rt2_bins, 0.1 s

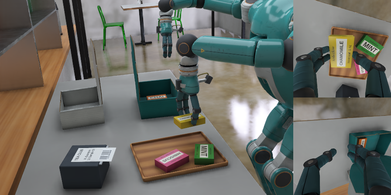R 504 -224 173, 9 27 -96, -3 96 27, 27, tips 0 -23 146, 12 21 147, -12 21 147. L 525 358 98, 2 0 -100, -22 98 0, 52, tips 0 33 145, 12 -37 146, -12 -36 147. Base. Camera 731 1331 550, -7 -93 -35, -99 10 -8

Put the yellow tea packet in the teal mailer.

0 128 128 128 128 128 128 201 128 128 128 128 128 128 128 128 128 128 117 136 129 130 125 180 128 128 128 128 128 128 128 128 128 128 128 128
